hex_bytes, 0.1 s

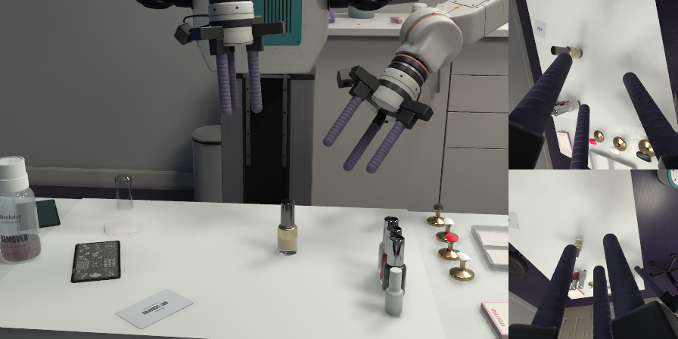R -25 230 1007, 7 99 -11, -33 13 94, 40. L 152 314 1011, -57 72 -40, 10 54 83, 75. Camera 1177, 0 31 95, 100 0 0

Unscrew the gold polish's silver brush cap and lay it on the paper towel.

7B775786E7C581698FA7081F7BF89081277B8D55B0
